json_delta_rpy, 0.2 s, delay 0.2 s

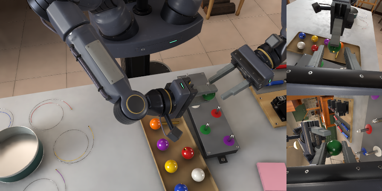R 578 -49 161, 0 97 -23, -6 -23 -97, 33. L 577 -18 174, 3 -91 -42, -99 -7 8, 45. Camera 870 -350 664, -56 22 -80, 37 93 0

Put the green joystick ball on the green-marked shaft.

{"right": {"position": {"x": 2.5, "y": 1.1, "z": -3.5}, "rotation": {"roll": -6.0, "pitch": -0.9, "yaw": 0.5}, "grip": 0.00}, "left": {"position": {"x": -0.2, "y": 21.2, "z": -0.1}, "rotation": {"roll": 7.3, "pitch": 0.3, "yaw": 0.1}}}
